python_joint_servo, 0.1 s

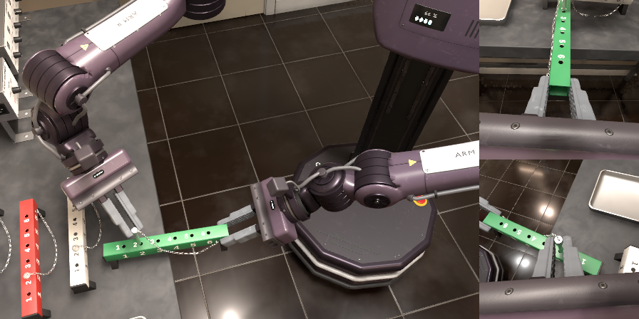R joints 90 42 -99 27 -73 53 20, 663 -380 951, 31 66 -69, 90 -44 -1, 10. L joints 85 1 -115 75 -7 -16 -79, 580 -243 888, 49 -71 -50, -82 -57 0, 24. Torso joints 689. Camera 906 -80 1639, -53 -23 -82, -40 92 1
right.servo_j([1.578, 0.725, -1.727, 0.475, -1.266, 0.923, 0.341])
right.gripper.move(0.010)
left.servo_j([1.485, 0.021, -2.000, 1.312, -0.114, -0.288, -1.376])
left.gripper.move(0.024)
torso.move(0.689)

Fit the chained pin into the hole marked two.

right.servo_j([1.572, 0.729, -1.709, 0.483, -1.270, 0.907, 0.340])
right.gripper.move(0.000)
left.servo_j([1.484, 0.022, -2.000, 1.314, -0.111, -0.289, -1.377])
left.gripper.move(0.000)
